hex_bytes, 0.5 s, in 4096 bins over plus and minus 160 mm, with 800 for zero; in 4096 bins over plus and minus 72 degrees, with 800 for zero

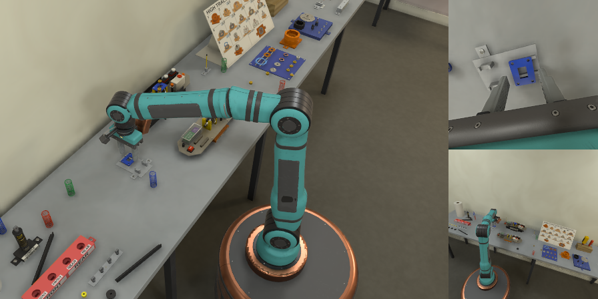R -273 1224 1112, 1 100 0, -85 0 52, 49. Camera 2125, 4 73 68, 100 -6 0

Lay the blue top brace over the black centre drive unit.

7F97F18758017FF80E8D4
